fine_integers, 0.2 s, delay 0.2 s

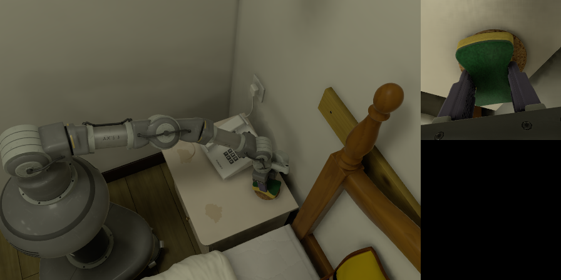R 395 -601 47, 1 -21 -98, 100 -9 2, 43. Camera -270 -628 1377, 49 18 -85, 37 -93 1
39525,-60099,4671,21940,20042,-2108,4331

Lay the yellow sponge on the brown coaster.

39715,-60261,3600,21782,19853,-2083,4202
